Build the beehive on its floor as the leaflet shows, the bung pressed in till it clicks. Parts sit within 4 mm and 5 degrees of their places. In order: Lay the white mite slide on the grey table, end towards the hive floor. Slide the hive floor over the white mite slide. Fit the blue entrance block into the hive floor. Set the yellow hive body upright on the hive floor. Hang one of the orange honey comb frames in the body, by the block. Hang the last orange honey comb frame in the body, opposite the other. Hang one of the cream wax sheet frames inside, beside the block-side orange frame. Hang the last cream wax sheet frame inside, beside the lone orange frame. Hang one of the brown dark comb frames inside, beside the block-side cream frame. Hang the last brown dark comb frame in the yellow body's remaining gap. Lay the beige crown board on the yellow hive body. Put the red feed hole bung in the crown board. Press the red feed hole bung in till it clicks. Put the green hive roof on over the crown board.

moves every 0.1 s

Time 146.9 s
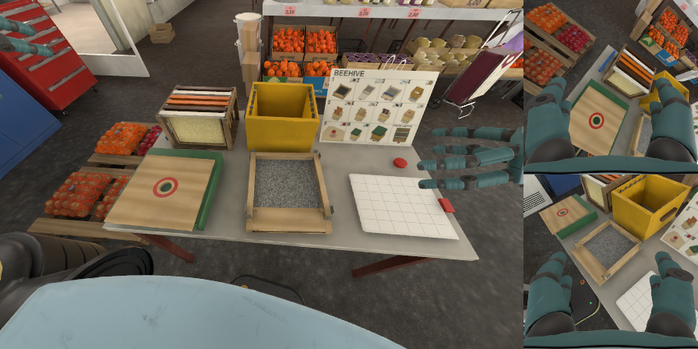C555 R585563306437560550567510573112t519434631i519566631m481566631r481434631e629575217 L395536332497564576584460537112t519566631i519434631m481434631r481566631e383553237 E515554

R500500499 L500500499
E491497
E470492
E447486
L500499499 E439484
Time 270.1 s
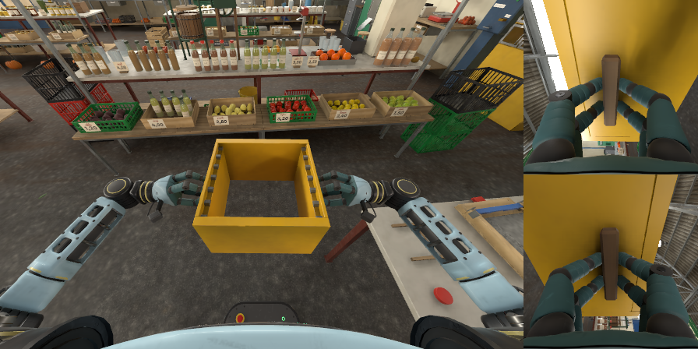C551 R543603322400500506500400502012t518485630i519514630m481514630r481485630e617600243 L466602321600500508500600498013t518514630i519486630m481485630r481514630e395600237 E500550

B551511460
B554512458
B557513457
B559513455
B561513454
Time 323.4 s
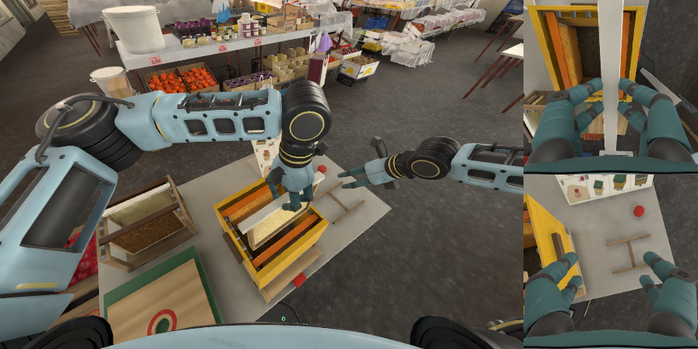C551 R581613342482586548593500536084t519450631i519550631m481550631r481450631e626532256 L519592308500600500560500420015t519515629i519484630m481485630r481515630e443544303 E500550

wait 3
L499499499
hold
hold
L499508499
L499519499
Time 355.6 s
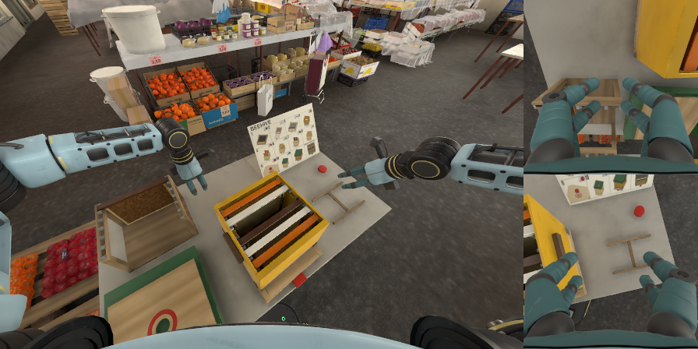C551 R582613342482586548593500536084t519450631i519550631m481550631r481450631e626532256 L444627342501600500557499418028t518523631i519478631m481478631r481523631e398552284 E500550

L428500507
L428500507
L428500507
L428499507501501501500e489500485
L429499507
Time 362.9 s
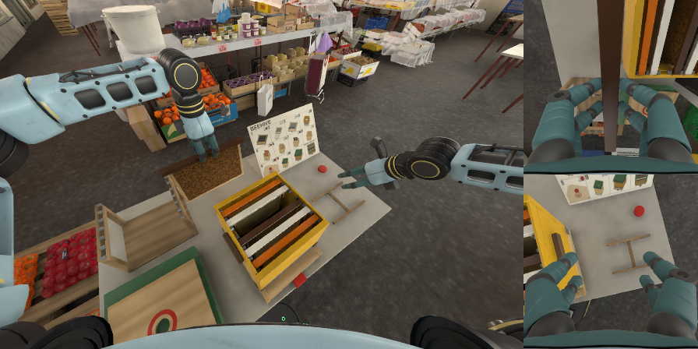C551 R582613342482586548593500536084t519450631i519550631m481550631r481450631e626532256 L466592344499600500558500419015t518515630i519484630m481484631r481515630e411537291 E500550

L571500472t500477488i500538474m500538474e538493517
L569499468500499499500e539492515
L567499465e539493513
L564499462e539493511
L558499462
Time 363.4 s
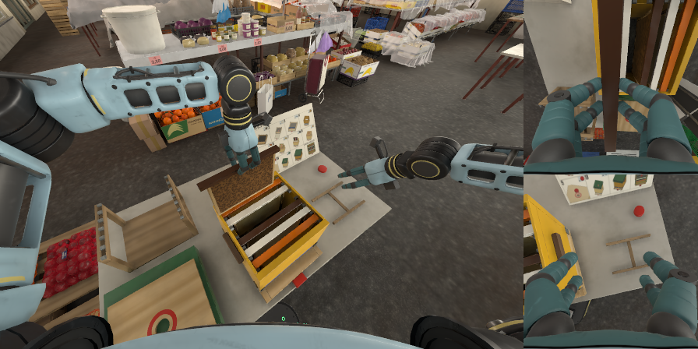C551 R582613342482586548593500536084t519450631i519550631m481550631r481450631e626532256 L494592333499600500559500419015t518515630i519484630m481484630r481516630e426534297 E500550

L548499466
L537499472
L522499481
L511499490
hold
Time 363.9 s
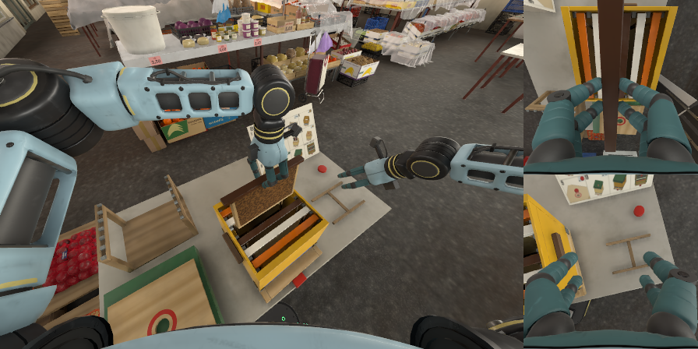C551 R581613342482586548593500536084t519450631i519550631m481550631r481450631e626532256 L508592323500600500559500419015t518515630i519484630m481484630r481516630e435533299 E500550

hold
hold
hold
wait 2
L497500498
hold
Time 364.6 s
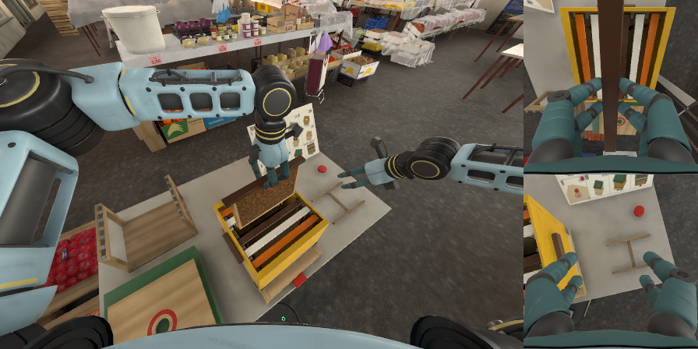C551 R581613342482586548593500536084t519450631i519550631m481550631r481450631e626532256 L509592323500600500559500419015t518515630i519484630m481484630r481516630e435533299 E500550

hold
Lt500476488i500538473m500539473
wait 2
L499508499
L499519499500499501500
L499534499
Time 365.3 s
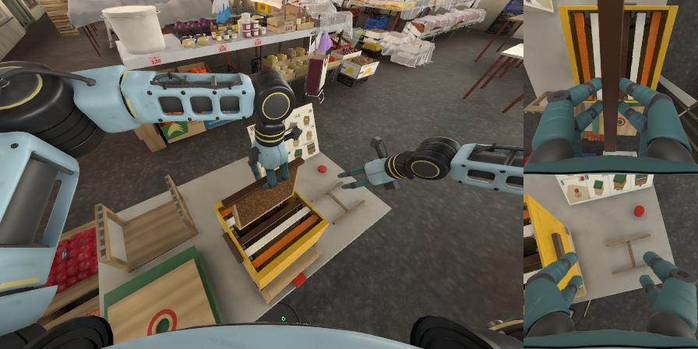C551 R581613342482586548593500536084t519450631i519550631m481550631r481450631e626532256 L508594323500600500559500419015t518515630i519484630m481484630r481516630e435534300 E500550

L499546499
L498555499e503522506
L498559499e504525506
L498560498e504524505
L499558498
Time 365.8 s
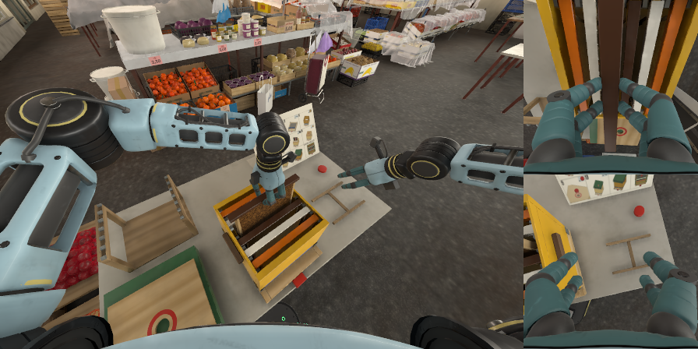C551 R581613342482586548593500536084t519450631i519550631m481550631r481450631e626532256 L508615323499600499560500420015t518515630i519484630m481484630r481516630e437543302 E500550

L499551498
L499542498
L499533498
L499526498
L499521498
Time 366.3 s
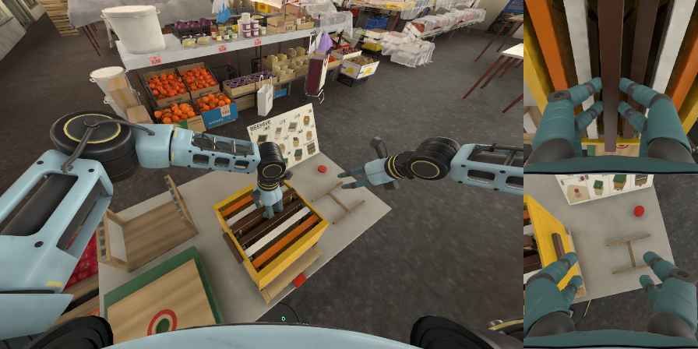C551 R581614342482586548593500536084t519450631i519550631m481550631r481450631e626532256 L508633323499600499560500420015t518515630i519484630m481484630r481516630e439551303 E500550

L498517499
L498512499
hold
hold
hold
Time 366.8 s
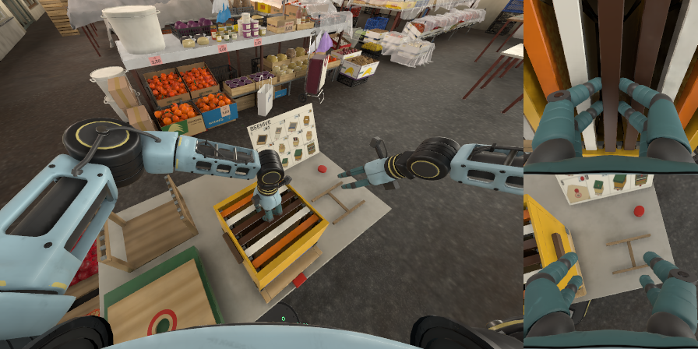C551 R581614342482586548593500536084t519450631i519550631m481550631r481450631e626532256 L508638323499600500560500420015t518515630i519484630m481484630r481516630e440554304 E500550

hold
R500499498
R503498498e503506497
R509497498501501499500e507514491
R516495498502503498500e511526485
R522495497502504497500e514536478
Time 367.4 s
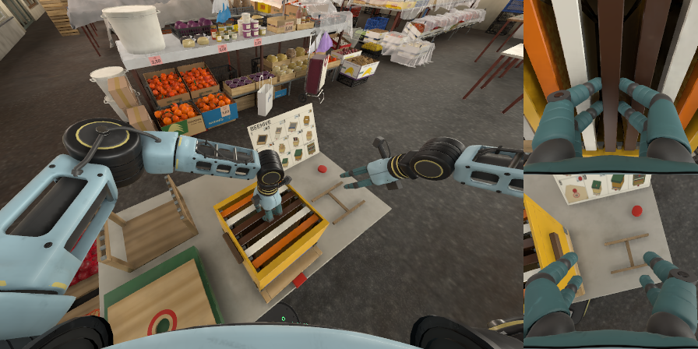C551 R584613342483586549594499535084t519450631i519550631m481550631r481450631e628536253 L508638323499600500560500420015t518515630i519484630m481484630r481516630e440554304 E500550

R525496496502504497500e515551473
R523498495502504497500
R517501495e505573479
R508503495500502499500e497582485
R498505497e487586495
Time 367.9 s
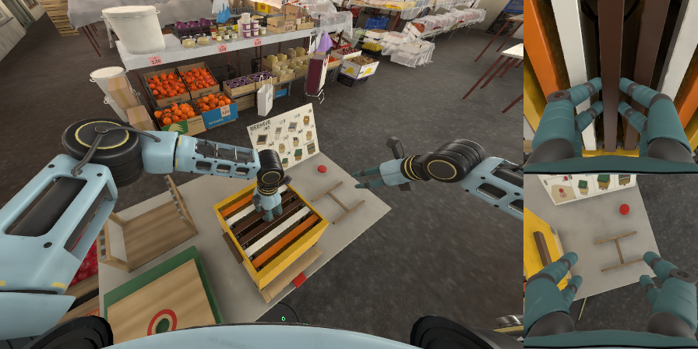C551 R592612342487585551595496530084t519450631i519550631m481550631r481450631e632561244 L508637323499600500560500420015t518515630i519484630m481484630r481516630e440554304 E500550

R488505499499499501500e479583502
R479503501499498502500e471576512
R473501502498496502500e468566518
R472499503498496502500e469552520
R476498503499496502500e473538519
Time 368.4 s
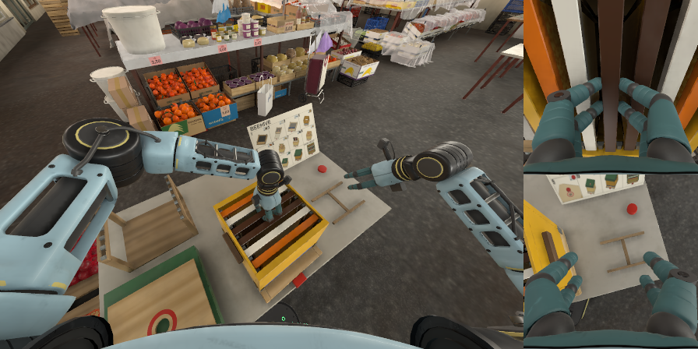C551 R586614342484586549594499533084t519450631i519550631m481550631r481450631e622590247 L508638323499600500560500420015t518515630i519484630m481484630r481516630e440554304 E500550

R483498502e481524514
R490498500e489513508
Re495505504
hold
hold
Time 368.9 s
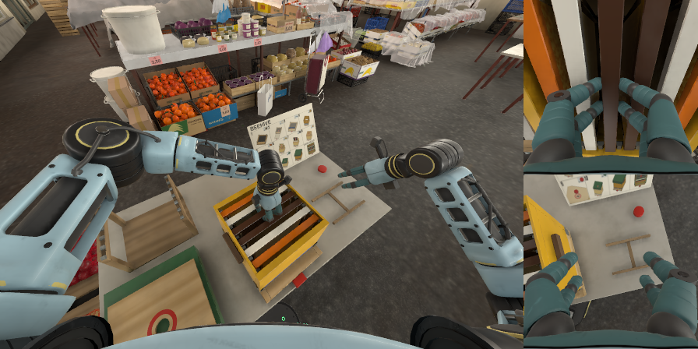C551 R582614343482586548594500535084t519450631i519550631m481550631r481450631e617596250 L508638323499600500560500420015t518515630i519484630m481484630r481516630e440554304 E500550

Lt500477489
hold
R497500498499500500500 Lt500482492i500531481m500531481r500471484
R489500496498501500500 Lt500494498i500512496m500512496r500489496
R477501493497502500500 Lt500501500i500499500m500499500r500501500
R461502489495503500500 Lt500503500i500497500m500497500r500503500
R448503486493504500500 Lt500503500i500497500m500497500r500503500
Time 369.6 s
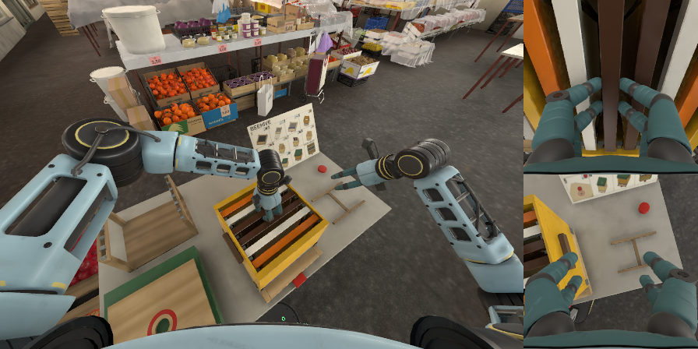C551 R574614340483587545594502533084t519450631i519550631m481550631r481450631e616597252 L508637323499600500560500420018t518517630i519482630m481482631r481517630e440554304 E500550

R438504484491505501500 L499500498
R433504483490506501500 L499500498m500498500
R430504482490506501500 L499498498t500503500i500497500r500503500
R429503482490505501500e462511539 L499495498m500497500r500504500
R429503481490505501500e467501541 L499486498t500504500
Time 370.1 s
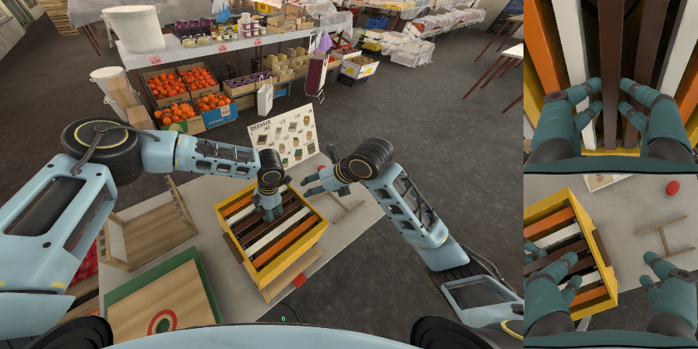C551 R548617333485593534597506525084t519450631i519550631m481550631r481450631e604603265 L508637323499600500560500420022t518519629i519481630m481481630r481519630e440554304 E500550

R429504481490505501500e469495542 L498476499t500509501i500492500m500491500r500509501
R430505481489506501500e467491541 L495465499500499499500t500520501i500481500m500481500r500520501e491480498
R430505481489506502500e459495537 L488460498500497499500t500529501i500471501m500471500r500529501
R430505482489506502500 L470468496499491499500t500523501
R426508480490505501500 L455477495499485497500t500517500
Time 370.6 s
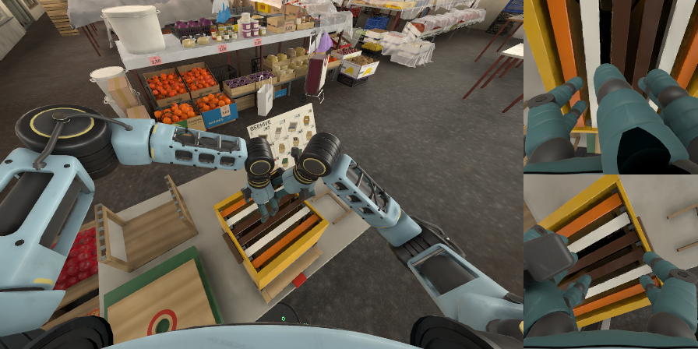C551 R522616327483596521598514516084t519450631i519550631m481550631r481465633e590601280 L500627322501600500563499422075t518545632i519454631m481454631r481546631e432547302 E500550

R500499499501500500500r500484498 L500500499500500500500t500505499i500500499m500499500r500500499
R513500501503499498500r500477497 L511501501500503501500i500504500m500504500r500496500
Rr500473496 Li500504500r500496500
Rr500476495 Lt500499499
Rr500478495
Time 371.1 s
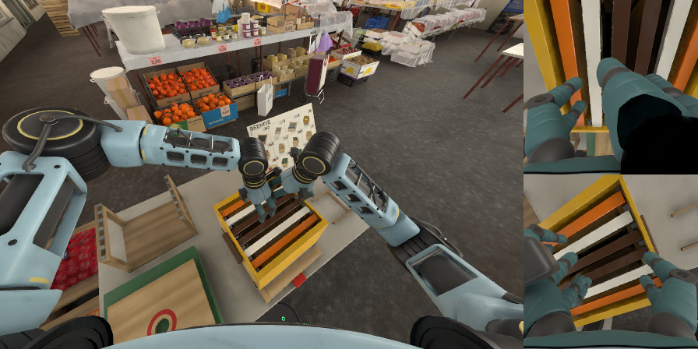C551 R523617327482596521598515517084t519450631i519550631m481550631r481454631e588601280 L501627322504600501561498421075t518547631i519456631m481456631r481544631e428548301 E500550

Rr500479495 Lt500498500
Rr500479495 Lt500498500
hold
Rr500480495 Lt500498500
hold
